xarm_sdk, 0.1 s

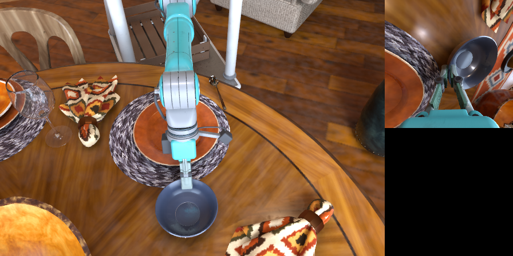R 1096 -270 45, 39 -13 -91, 86 -29 41, 4. Camera 1417 -358 710, -56 19 -81, 36 93 -3
arm.set_servo_cartesian([1095.9, -270.1, 45.3, 155.8, -0.1, 71.2])
arm.set_gripper_position(39)

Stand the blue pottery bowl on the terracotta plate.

arm.set_servo_cartesian([1096.5, -270.3, 51.3, 155.3, -0.1, 71.2])
arm.set_gripper_position(0)
